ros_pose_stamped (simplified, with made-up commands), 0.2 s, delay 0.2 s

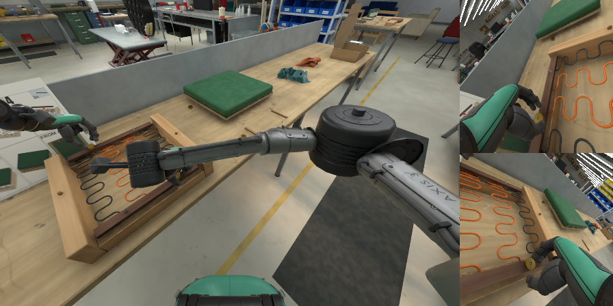R 420 151 81, 3 0 -100, 100 2 3, 34, tips 15 23 124, 24 71 125, 6 71 125, -10 40 66, -21 39 59. L 545 492 101, 2 0 -100, -99 11 -2, 28, tips 15 -26 124, 23 -68 125, 6 -70 125, -10 -40 66, -22 -39 60. Base. Head 0 38. Camera 154 0 465, 68 0 -73, 0 -100 0
right_pose: {position: {x: 0.4195, y: 0.1515, z: 0.0812}, orientation: {x: 0.698, y: 0.716, z: 0.010, w: 0.013}}
right_gripper: {position: 0.0337}
right_thumb: {thumb_x: 0.0154, thumb_y: 0.0225, thumb_z: 0.1240}
right_index: {index_x: 0.0240, index_y: 0.0714, index_z: 0.1254}
right_middle: {middle_x: 0.0060, middle_y: 0.0710, middle_z: 0.1248}
right_ring: {ring_x: -0.0097, ring_y: 0.0404, ring_z: 0.0657}
right_little: {little_x: -0.0213, little_y: 0.0389, little_z: 0.0592}
left_pose: {position: {x: 0.5448, y: 0.4915, z: 0.1013}, orientation: {x: -0.667, y: 0.745, z: -0.007, w: 0.009}}
left_gripper: {position: 0.0281}
left_thumb: {thumb_x: 0.0149, thumb_y: -0.0257, thumb_z: 0.1238}
left_index: {index_x: 0.0234, index_y: -0.0677, index_z: 0.1248}
left_middle: {middle_x: 0.0060, middle_y: -0.0699, middle_z: 0.1254}
left_ring: {ring_x: -0.0102, ring_y: -0.0401, ring_z: 0.0659}
left_little: {little_x: -0.0218, little_y: -0.0388, little_z: 0.0597}
base: {forward: 0.0000, left: 0.0000, turn_left: 0.000}
head: {pan: 0.000, tilt: 0.662}

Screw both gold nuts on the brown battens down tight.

right_pose: {position: {x: 0.4194, y: 0.1515, z: 0.0812}, orientation: {x: 0.698, y: 0.716, z: 0.010, w: 0.013}}
right_gripper: {position: 0.0336}
right_thumb: {thumb_x: 0.0154, thumb_y: 0.0228, thumb_z: 0.1240}
right_index: {index_x: 0.0241, index_y: 0.0718, index_z: 0.1255}
right_middle: {middle_x: 0.0059, middle_y: 0.0711, middle_z: 0.1248}
right_ring: {ring_x: -0.0097, ring_y: 0.0404, ring_z: 0.0659}
right_little: {little_x: -0.0210, little_y: 0.0389, little_z: 0.0592}
left_pose: {position: {x: 0.5450, y: 0.4907, z: 0.1109}, orientation: {x: -0.666, y: 0.746, z: -0.007, w: 0.009}}
left_gripper: {position: 0.0280}
left_thumb: {thumb_x: 0.0150, thumb_y: -0.0255, thumb_z: 0.1239}
left_index: {index_x: 0.0236, index_y: -0.0674, index_z: 0.1249}
left_middle: {middle_x: 0.0060, middle_y: -0.0687, middle_z: 0.1254}
left_ring: {ring_x: -0.0102, ring_y: -0.0405, ring_z: 0.0657}
left_little: {little_x: -0.0215, little_y: -0.0387, little_z: 0.0598}
